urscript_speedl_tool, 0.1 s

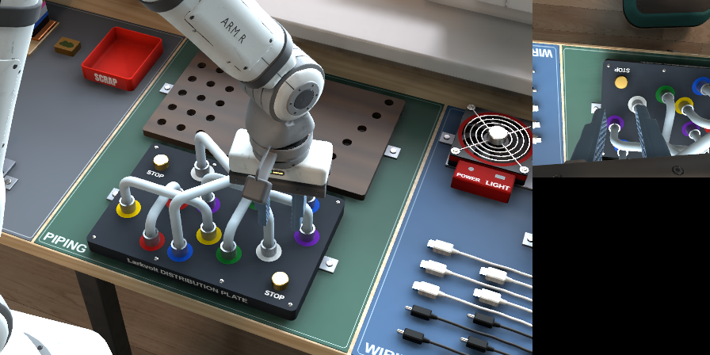R 11 784 641, 0 100 0, -98 0 22, 30. Camera 939, -1 74 67, 100 1 0

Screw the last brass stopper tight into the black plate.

speedl(in_tool([0.005, -0.003, -0.038, 0.00, 0.00, 0.00]), a=5)
rq_move(187)
